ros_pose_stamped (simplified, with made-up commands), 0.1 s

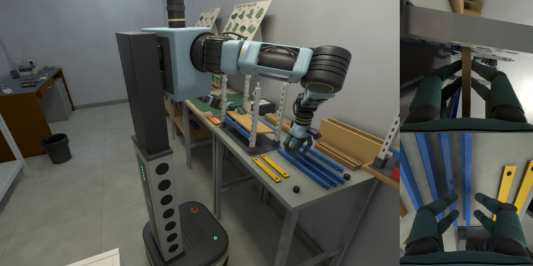R 418 -320 845, 0 0 -100, -98 18 0, 28, tips 19 -22 131, 19 22 131, -19 22 131, -19 -22 131. L 450 62 874, 15 -99 -6, 16 -3 99, 3, tips 18 9 130, 19 -10 130, -19 -10 130, -19 9 130. Base. Camera -312 -763 1350, 44 76 -47, 86 -52 -3
right_pose: {position: {x: 0.4181, y: -0.3202, z: 0.8449}, orientation: {x: -0.641, y: 0.768, z: -0.001, w: 0.002}}
right_gripper: {position: 0.0280}
right_thumb: {thumb_x: 0.0187, thumb_y: -0.0220, thumb_z: 0.1307}
right_index: {index_x: 0.0186, index_y: 0.0222, index_z: 0.1309}
right_middle: {middle_x: -0.0186, middle_y: 0.0221, middle_z: 0.1309}
right_ring: {ring_x: -0.0186, ring_y: -0.0222, ring_z: 0.1310}
left_pose: {position: {x: 0.4497, y: 0.0617, z: 0.8739}, orientation: {x: 0.718, y: 0.108, z: 0.000, w: 0.687}}
left_gripper: {position: 0.0026}
left_thumb: {thumb_x: 0.0182, thumb_y: 0.0087, thumb_z: 0.1299}
left_index: {index_x: 0.0186, index_y: -0.0101, index_z: 0.1298}
left_middle: {middle_x: -0.0186, middle_y: -0.0100, middle_z: 0.1304}
left_ring: {ring_x: -0.0186, ring_y: 0.0088, ring_z: 0.1304}
base: {forward: 0.0000, left: 0.0000, turn_left: 0.000}

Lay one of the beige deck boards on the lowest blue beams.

right_pose: {position: {x: 0.4183, y: -0.3203, z: 0.8447}, orientation: {x: -0.641, y: 0.768, z: -0.001, w: 0.003}}
right_gripper: {position: 0.0282}
right_thumb: {thumb_x: 0.0188, thumb_y: -0.0225, thumb_z: 0.1300}
right_index: {index_x: 0.0186, index_y: 0.0223, index_z: 0.1306}
right_middle: {middle_x: -0.0186, middle_y: 0.0224, middle_z: 0.1306}
right_ring: {ring_x: -0.0186, ring_y: -0.0222, ring_z: 0.1311}
left_pose: {position: {x: 0.4503, y: 0.0616, z: 0.8681}, orientation: {x: 0.710, y: 0.074, z: 0.041, w: 0.699}}
left_gripper: {position: 0.0000}
left_thumb: {thumb_x: 0.0180, thumb_y: -0.0205, thumb_z: 0.1107}
left_index: {index_x: 0.0186, index_y: 0.0323, index_z: 0.0922}
left_middle: {middle_x: -0.0186, middle_y: 0.0334, middle_z: 0.0910}
left_ring: {ring_x: -0.0186, ring_y: -0.0345, ring_z: 0.0910}
base: {forward: 0.0000, left: 0.0001, turn_left: 0.000}
